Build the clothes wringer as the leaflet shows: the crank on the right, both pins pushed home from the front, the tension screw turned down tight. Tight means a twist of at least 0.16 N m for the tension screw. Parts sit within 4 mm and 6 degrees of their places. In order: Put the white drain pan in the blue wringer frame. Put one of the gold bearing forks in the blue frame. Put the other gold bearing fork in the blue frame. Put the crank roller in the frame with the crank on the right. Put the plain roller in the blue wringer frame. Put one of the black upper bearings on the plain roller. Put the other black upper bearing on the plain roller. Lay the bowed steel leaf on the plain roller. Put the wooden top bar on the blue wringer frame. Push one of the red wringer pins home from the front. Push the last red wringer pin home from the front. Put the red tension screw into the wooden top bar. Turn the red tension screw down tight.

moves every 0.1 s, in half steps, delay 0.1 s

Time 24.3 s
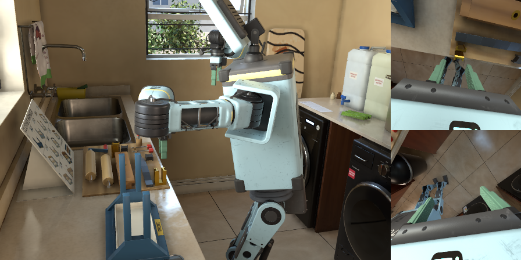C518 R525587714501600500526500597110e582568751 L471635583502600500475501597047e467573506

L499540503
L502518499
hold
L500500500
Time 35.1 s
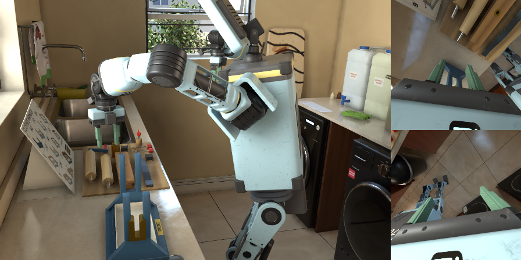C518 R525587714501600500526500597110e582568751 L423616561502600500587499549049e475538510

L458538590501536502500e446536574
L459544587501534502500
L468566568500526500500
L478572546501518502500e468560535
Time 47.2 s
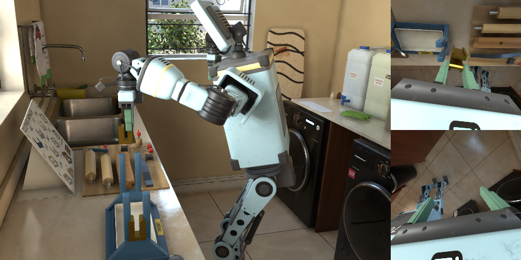C518 R524592776501600500525500597110e579573814 L447594544503600501492499600031e519563530

L518492445498474501500e548430511
L510522471500486500500e529466506
L502528492e510492501
L499512498
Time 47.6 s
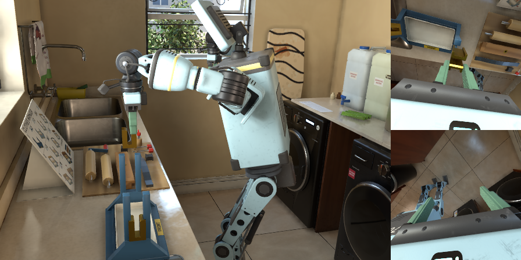C518 R524592776501600500525500597110e580573814 L451596535503600502478499597031e526554532

L501502502
hold
hold
hold
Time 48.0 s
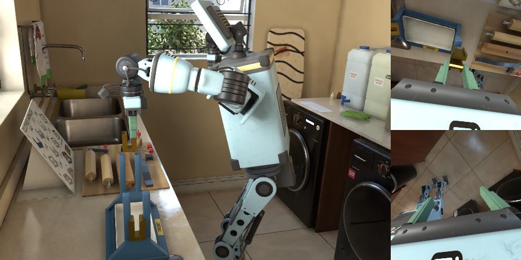C518 R524592776501600500525500597110e579573814 L451596535503600501478499598031e526554532

L499506498
L498512497499498503500
L501516497
L502516499
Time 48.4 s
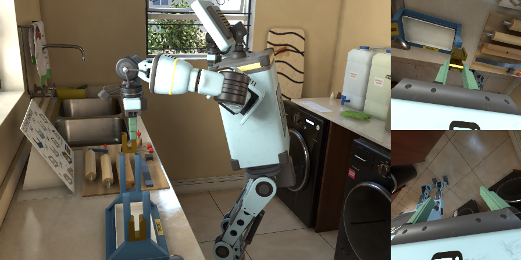C518 R524592776501600500525500597110e579573814 L450599534502600501477499597031e527555531

L500522500
L498530501
L498542501
L500550500500500500500
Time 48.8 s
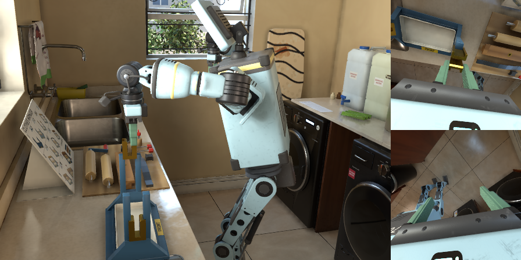C518 R524592776501600500525500597110e579573814 L451605534502600501477499597031e527556531

L500554500
L500554500
L500556500
L499556498
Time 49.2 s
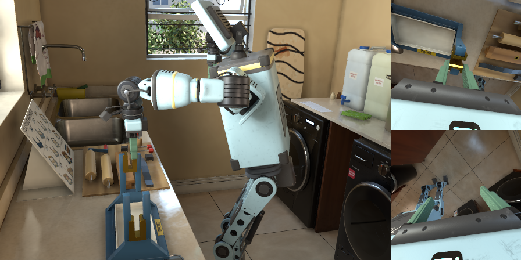C518 R524592776501600500525500597110e579573814 L451617534502600501477499597031e527558530

L498554501
L498550501
L499542498
L499530498
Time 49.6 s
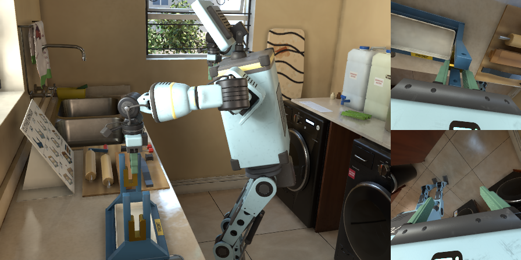C518 R524592776501600500525500597110e579573814 L451629534502600501477499597031e526560530

L498514501
hold
hold
L498500501500500500518
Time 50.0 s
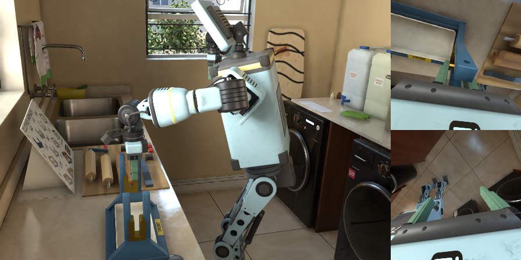C518 R524592776501600500525500597110e579573814 L451632534502600501477500597031e526560530

hold
L500500500
hold
L502494499
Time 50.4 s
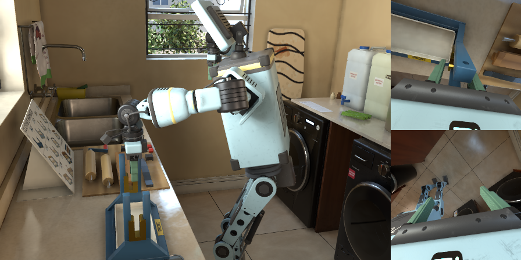C518 R524592776501600500525500597110e579573814 L451632534502600501477500597049e525560530

L500468500
L500438500
L500412500
L501398502
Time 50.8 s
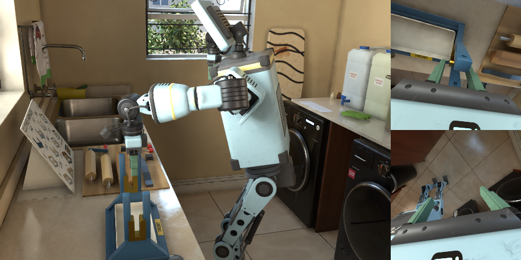C518 R524592776501600500525500597110e579573814 L450623534502600501477500597049e527558530

L504396514500506500500
L508406533500512500500
L517444564500524500500
L525486590500534500500
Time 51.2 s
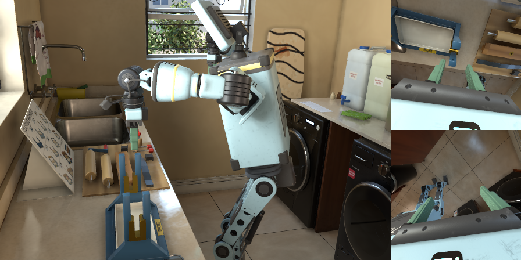C518 R524592776501600500525500597110e579573814 L451602539501600501483499599049e528555531

L525518597499538498500
L519536598502538499500
L506546592502538499500
L491546582502538499500
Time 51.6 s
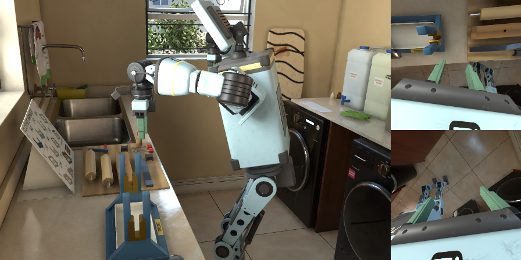C518 R524592776501600500525500597110e579573814 L456606560502600500512499599049e526558531

L474546574502538499500
L462544565502536499500
L453540551501532502500e407642516
L449536540501528502500e415628529
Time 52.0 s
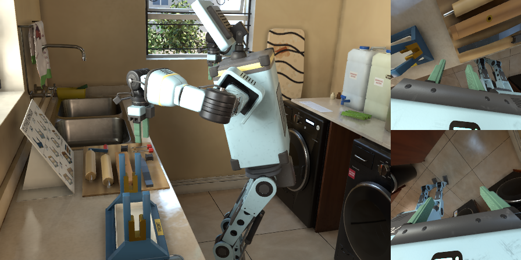C518 R524592776501600500525500597110e579573814 L450616575503600501538498592049e508580531

L444532535500528500500e425586538
L436536540500532500500e426556544
L425542547500536500503e428538547
L419546548500538500500e432520550
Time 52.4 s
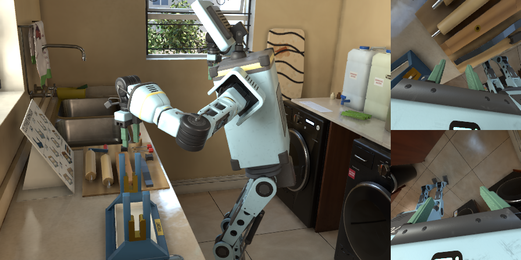C518 R524592776501600500525500597110e579573814 L437624584503600501559498581049e492595541

L418544546499538503500e438508548
L420546545499538503500e441512554
L420548545501538502500
L418544546501538502500
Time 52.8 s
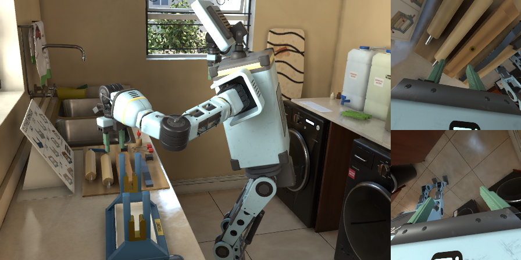C518 R524592776501600500525500597110e580573814 L419633594503600499580498561052e478598553

L420548545500538500500
L422544544499536503500
L424542540499534503500
L439534531501528502500
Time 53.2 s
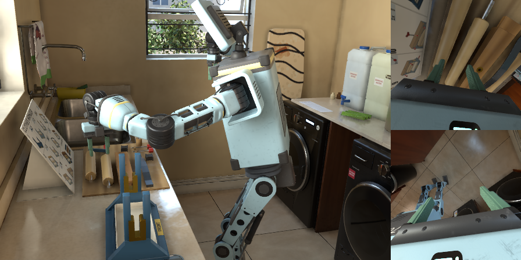C518 R524592776501600500525500597110e580573814 L402643604502600499593498536052e466601570

L459526522501520502500
L478514511
hold
hold
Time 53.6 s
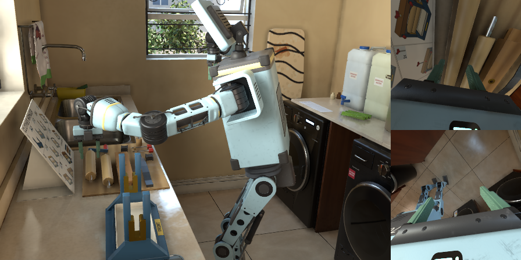C518 R524592776501600500525500597110e580573814 L395647609502600499597498524052e463601576

hold
L496508516
L490514534501500502500
L490520538
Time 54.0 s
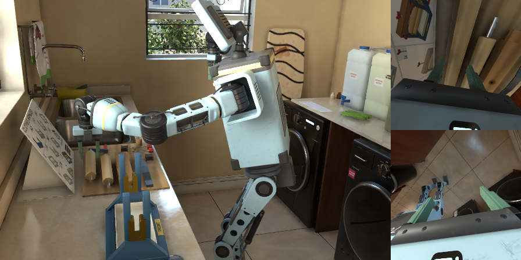C518 R524592775501600500525500597110e580573814 L394648611501600499597499525052e462602578

L493524527
L498528515
L499530503
L500530500
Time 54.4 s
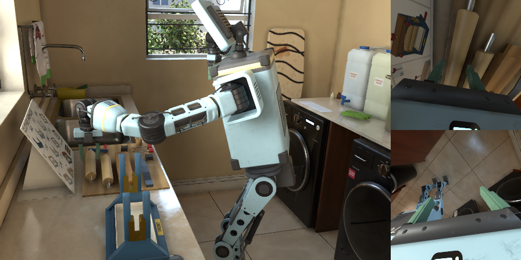C518 R524592776501600500525500597110e580573814 L393653616501600499597499525052e462604581

L500528500
L501516502
hold
hold
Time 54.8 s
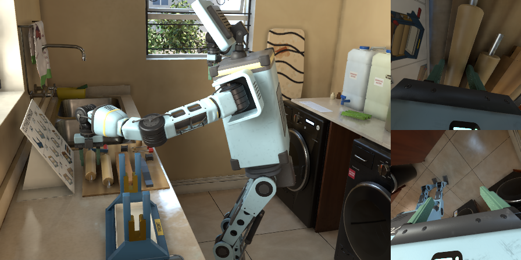C518 R524592776501600500525500597110e580573814 L393658616501600499597499525052e462606582

L499500498500500500460
L499500498500500500460
L498500501500500500460
L498500501500500500490
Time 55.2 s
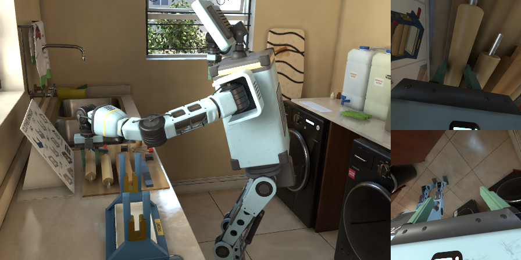C518 R524592776501600500525500597110e580573814 L393658616501600499597499525040e462606582

L500500500500500500490
L500500500501500502490
hold
L498500501500500500500
hold
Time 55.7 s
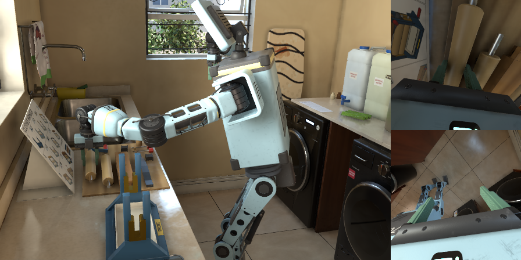C518 R524592776501600500525500597110e580573814 L393658616501600499597499525040e462606582

hold
hold
L500474500
L500444500
